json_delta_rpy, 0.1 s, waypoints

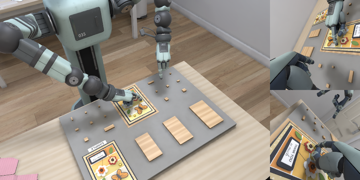R 487 -7 822, 5 14 -99, 34 93 15, 0, tips 27 66 79, 25 96 100, 5 34 54, -8 31 49. L 458 172 912, 0 0 -100, -86 50 0, 60, tips 13 10 103, 12 -87 104, 6 -36 62, -8 -34 55. Base. Camera 1006 -243 1516, -61 32 -73, 51 86 -5

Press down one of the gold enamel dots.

{"right": {"position": {"x": 21.4, "y": -10.3, "z": 13.6}, "rotation": {"roll": -0.4, "pitch": 0.1, "yaw": 0.3}, "thumb": {"thumb_x": -0.1, "thumb_y": 0.1, "thumb_z": 0.0}, "index": {"index_x": -0.2, "index_y": -3.1, "index_z": 1.2}, "middle": {"middle_x": 0.0, "middle_y": 0.0, "middle_z": -0.1}, "ring": {"ring_x": 0.0, "ring_y": -0.1, "ring_z": -0.2}}, "left": {"position": {"x": 0.6, "y": 0.5, "z": -0.4}, "rotation": {"roll": 0.2, "pitch": 0.0, "yaw": 0.2}, "grip": 0.73, "thumb": {"thumb_x": 0.1, "thumb_y": -0.2, "thumb_z": 0.4}, "index": {"index_x": 0.0, "index_y": -1.3, "index_z": -1.2}, "middle": {"middle_x": 0.0, "middle_y": 0.0, "middle_z": -0.5}, "ring": {"ring_x": 0.0, "ring_y": 0.0, "ring_z": 0.1}}, "base": {"forward": 0.1, "left": -0.1, "turn_left": 0.0}}
